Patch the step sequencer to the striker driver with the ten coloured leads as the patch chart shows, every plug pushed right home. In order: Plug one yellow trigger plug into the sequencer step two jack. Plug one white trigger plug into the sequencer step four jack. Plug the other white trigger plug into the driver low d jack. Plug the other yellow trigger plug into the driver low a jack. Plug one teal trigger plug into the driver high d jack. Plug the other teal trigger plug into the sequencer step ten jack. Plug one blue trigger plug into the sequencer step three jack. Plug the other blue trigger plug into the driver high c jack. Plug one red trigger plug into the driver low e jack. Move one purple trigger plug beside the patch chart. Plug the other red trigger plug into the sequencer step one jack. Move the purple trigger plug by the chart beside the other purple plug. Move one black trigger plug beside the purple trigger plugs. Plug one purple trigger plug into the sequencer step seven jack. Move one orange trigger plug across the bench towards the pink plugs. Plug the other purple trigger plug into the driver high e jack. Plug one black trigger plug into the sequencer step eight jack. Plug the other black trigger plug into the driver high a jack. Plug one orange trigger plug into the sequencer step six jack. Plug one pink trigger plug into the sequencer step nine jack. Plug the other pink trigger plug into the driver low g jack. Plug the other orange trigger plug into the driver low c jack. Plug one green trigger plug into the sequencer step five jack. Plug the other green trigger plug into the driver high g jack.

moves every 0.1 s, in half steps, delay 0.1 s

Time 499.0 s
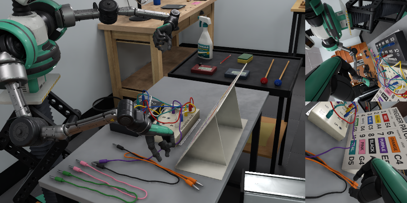C528 R502665468516597480576502565008t515530625i515564626m506543574r490540566l479539559e397632473 L507619618524543413596501527008t515470624i515437625m506457574r490460566l478461559e440580655

R587528453501504502500
R574520466500502500500
R551512479
R525504490
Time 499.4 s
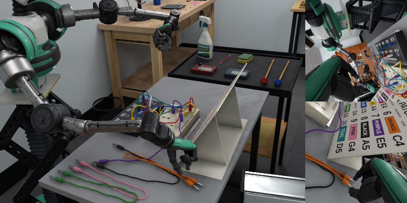C528 R515670460513597481577502564008t515530625i515564626m506543574r490540566l479539559e411624476 L507620618524543413596501527008t515470624i515437625m506457574r490460566l478461559e440580655

hold
R500498500
hold
R501502502
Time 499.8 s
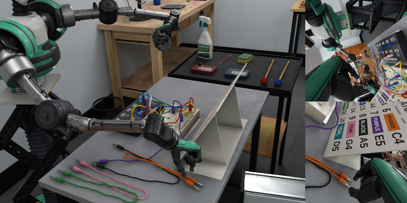C528 R517670459514597480577502564008t515530625i515564626m506543574r490540566l479539559e415622477 L507619618524543413596501527008t515470624i515437625m506457574r490460566l478461559e440580655

R501516504502502499500
R499530506
R497544507501502497500
R496546508501502497500
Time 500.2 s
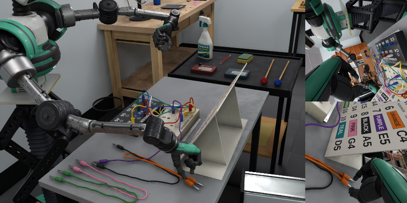C528 R517674460514597481578501563008t515530625i515564626m506543574r490540566l479539559e415622478 L507619618524543413596501527008t515470624i515437625m506457574r490460566l478461559e440580655

R495540503
R496526498
R495518496
R495514496
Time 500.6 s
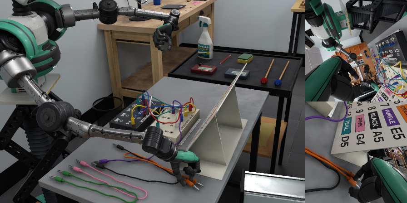C528 R516682461515597481578500563008t515530625i515563626m506543574r490540566l479539559e414624479 L507619618524543413596501527008t515470624i515437625m506457574r490460566l478461559e440580655

R493516497500500500500
R493518497
Ri500499500
hold
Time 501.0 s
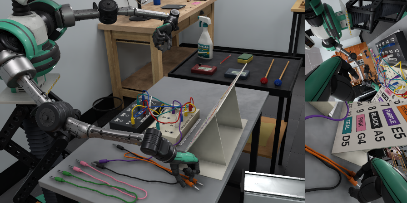C528 R516682460517597481578499562008t515530625i515564625m506543574r490540566l479539559e414625479 L506619618524543413596501527008t515470624i515437625m506457574r490460566l478461559e440580655

hold
R499508498
R500502500
R499500498i500498500
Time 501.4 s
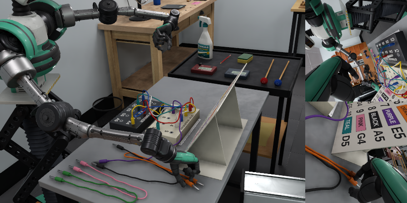C528 R516682461516597481578499562008t515530625i515564625m506543574r490540566l479539559e414625479 L507619618524543413596501527008t515470624i515437625m506457574r490460566l478461559e440580655

R495500496
R491502494
R489504491
R492510491
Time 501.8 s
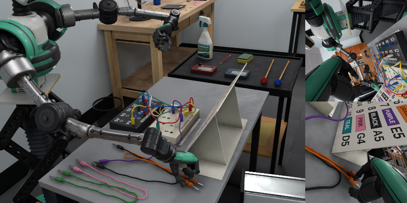C528 R515681460516597481578499563008t515530625i515563626m506543574r490540566l479539559e413625479 L507619618524543413596501527008t515470624i515437625m506457574r490460566l478461559e440580655

R494514495
R495516496
R494520495
Ri501498499
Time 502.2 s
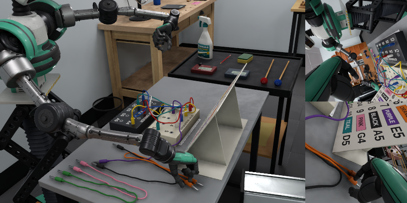C528 R515682460517597481578499563008t515530625i515564626m506543574r490540566l479539559e413625479 L507619618524543413596501527008t515470624i515437625m506457574r490460566l478461559e440580655

Ri501497499
hold
hold
R499508498
R500500500
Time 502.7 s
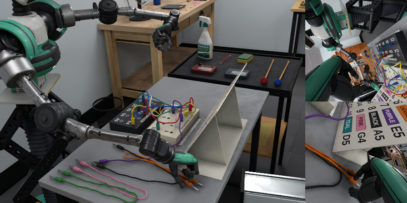C528 R515682460517597482578498562009t515530625i515564625m506543574r490540566l479539559e413625479 L507619618524543413596501527008t515470624i515437625m506457574r490460566l478461559e440580655

R502494499i500496500
R503490498
R510492490i500498500
R519494485499500503500i500501500
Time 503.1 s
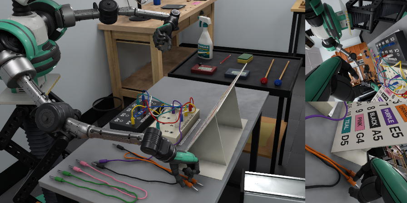C528 R516681459515597481578500562007t515530625i516561625m506543574r490540566l479539559e414624479 L507619618524543413596501527008t515470624i515437625m506457574r490460566l478461559e440580655

R525498483499498503500i500502500
R525500480
R519504482498500501500
R512506489
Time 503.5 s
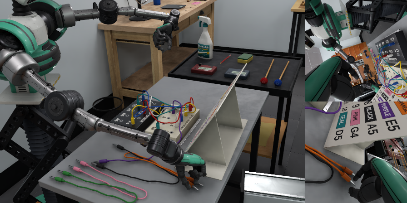C528 R520681455514597482577501563007t515530625i516562625m506543574r490540566l479539559e422615480 L507619618524543413596501527008t515470624i515437625m506457574r490460566l478461559e440580655

R503506498
hold
hold
hold
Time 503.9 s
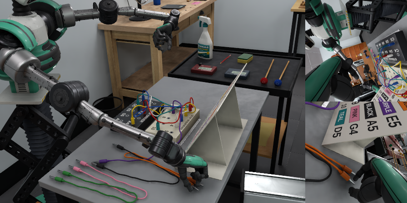C528 R521682455514597481578501563008t515530625i516562625m506543574r490540566l479539559e427608482 L507619618524543413596501527008t515470624i515437625m506457574r490460566l478461559e440580655

hold
R502500499
R502502499494498495500
R501500504489498488500
R496508508485498486500
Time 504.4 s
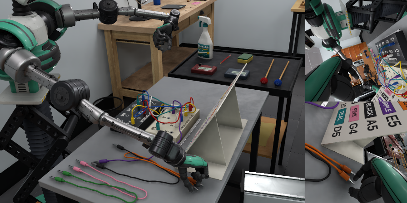C528 R522682455516596478577502564008t515530625i516562625m506543574r490540566l479539559e423615481 L507619618524543413596501527008t515470624i515437625m506457574r490460566l478461559e440580655

R497506507487498485500
R495508503490500490500
R491506497495500493500
R488504493
